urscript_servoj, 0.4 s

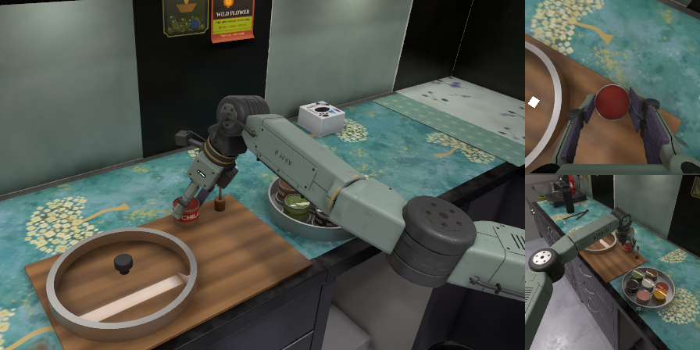R joints -49 99 86 51 97 74 -27, 947 301 894, 42 18 -89, 39 -92 0, 53. Torso joints 579. Camera 310 769 1440, 59 -63 -51, -70 -71 7
servoj([-0.8514, 1.7309, 1.5089, 0.8985, 1.6931, 1.2922, -0.4680])
rq_move(142)
set_torso([0.579])

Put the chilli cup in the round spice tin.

servoj([-0.8506, 1.7355, 1.5069, 0.8966, 1.6910, 1.2955, -0.4667])
rq_move(157)
